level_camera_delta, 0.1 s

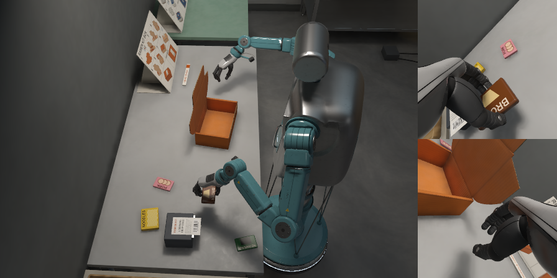R 49 1361 1602, -16 98 -8, -87 -17 -45, 32, tips 15 24 125, 21 71 125, 4 71 125. L -31 1366 885, -2 100 -1, 100 2 -8, 51, tips 15 -9 124, 21 -74 125, 4 -75 125. Base. Camera 1485, -1 76 65, 100 2 0

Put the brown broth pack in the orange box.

R500500500500500500501t500500500i500500500m500500500 L489499556501503501485t501485499i500508498m500505499 B500500500
